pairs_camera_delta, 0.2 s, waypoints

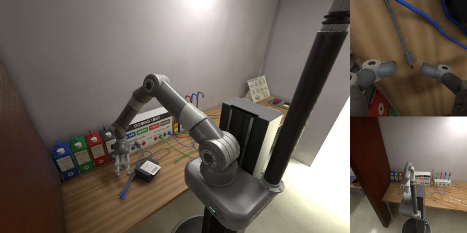R -350 313 1066, -6 91 40, 28 40 -87, 38, tips 0 -32 158, 30 125 157, 0 30 160, -30 125 157. Base. Camera 841, -1 -88 -48

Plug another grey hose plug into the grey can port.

position x=+0 y=+12 z=+7 rotation rx=+0.2 ry=+2.3 rz=+1.5 grip=-9 thumb thumb_x=+0 thumb_y=+5 thumb_z=+0 index index_x=+0 index_y=+0 index_z=+0 middle middle_x=+0 middle_y=-5 middle_z=+0 ring ring_x=+0 ring_y=+0 ring_z=+0 | base forward=+0 left=+0 turn_left=+0.0
